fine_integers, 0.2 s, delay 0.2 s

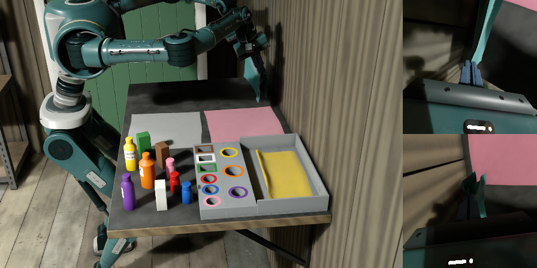R 625 -116 988, 38 6 -92, -92 -7 -38, 2. L 614 73 991, 39 5 -92, -91 -8 -40, 3. Base. Camera 270 -1606 1608, 8 86 -50, 99 -11 -3
62534,-11577,98774,-20665,19089,-3526,249,61389,7296,99134,-20671,18952,-3755,255,0,0,0

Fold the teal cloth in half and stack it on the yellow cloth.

66638,-16908,99912,-20280,17265,-4754,476,63949,1936,100347,-20360,17119,-5009,522,3,-16,-1
